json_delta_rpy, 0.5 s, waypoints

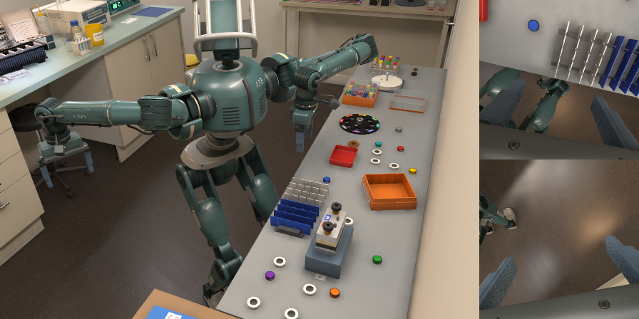R 57 -590 192, 0 0 -100, 0 -100 0, 110. L 352 61 196, -1 0 -100, 52 -85 0, 83. Base. Camera 1226 -757 915, -70 46 -55, 57 82 -5

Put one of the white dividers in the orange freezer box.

{"left": {"position": {"x": 0.0, "y": 1.1, "z": -109.7}, "rotation": {"roll": 0.0, "pitch": 0.0, "yaw": -0.5}, "grip": 0.20}, "base": {"forward": 0.0, "left": 0.1, "turn_left": 0.0}}
